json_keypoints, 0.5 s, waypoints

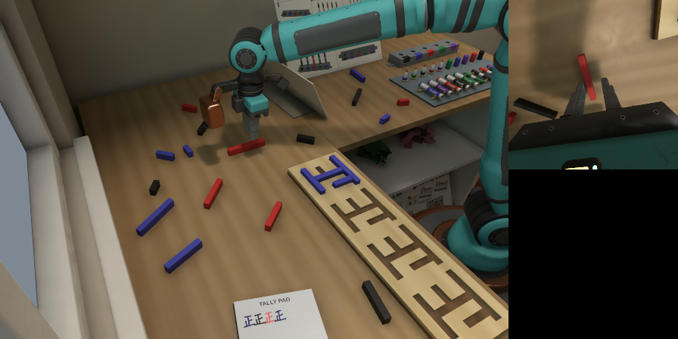R 648 392 69, 0 0 -100, -93 37 0, 30. Base. Camera 92 987 644, 51 -56 -66, -74 -67 -1
{"arm": {"points": [648.2, 392.3, 188.5, 670.8, 383.0, 68.4, 624.6, 401.3, 68.6]}, "base": [0.0, 0.0, 0.000]}

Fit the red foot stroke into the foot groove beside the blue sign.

{"arm": {"points": [663.5, 394.7, 166.8, 686.8, 385.5, 46.8, 640.6, 403.8, 46.7]}, "base": [0.1, -0.1, 0.000]}
